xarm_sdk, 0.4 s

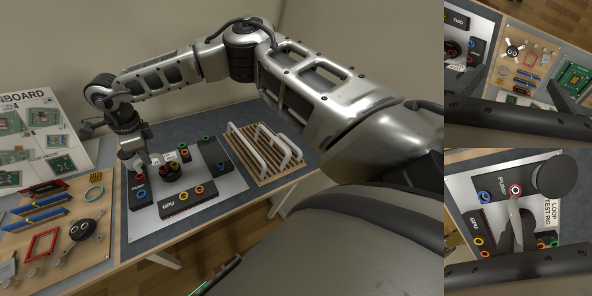R 473 -5 119, -1 0 -100, 100 -10 -1, 15. L 389 238 294, 0 0 -100, 0 100 0, 110. Base. Head -33 47. Camera 107 -43 471, 57 -37 -73, -54 -84 0
right.set_servo_cartesian([472.9, -5.4, 118.8, -179.6, 0.1, 84.5])
right.set_gripper_position(112)
left.set_servo_cartesian([389.4, 238.2, 294.1, 180.0, 0.0, -179.9])
left.set_gripper_position(850)
base.move(0.0, 0.0, 0.0)
head.move(-33.0, 46.9)

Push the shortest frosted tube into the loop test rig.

right.set_servo_cartesian([476.2, 3.2, 118.5, -179.6, 0.1, 82.0])
right.set_gripper_position(0)
left.set_servo_cartesian([389.3, 238.0, 294.2, 180.0, 0.0, -179.9])
